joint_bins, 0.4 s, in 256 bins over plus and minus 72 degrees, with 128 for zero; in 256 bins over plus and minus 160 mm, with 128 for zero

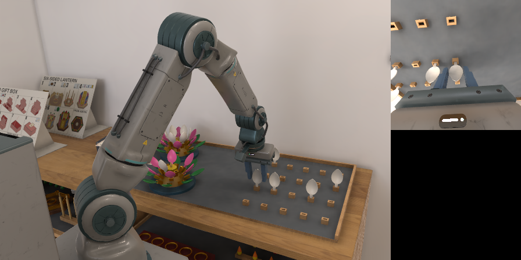R joints 36 28 22 113 -12 26 -10, 559 -141 59, 27 1 -96, -4 100 0, 37. Torso joints 462. Base. Camera -364 -496 568, 80 50 -33, 51 -86 -5

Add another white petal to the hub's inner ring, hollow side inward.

128 129 128 128 128 127 128 85 128 128 128 128
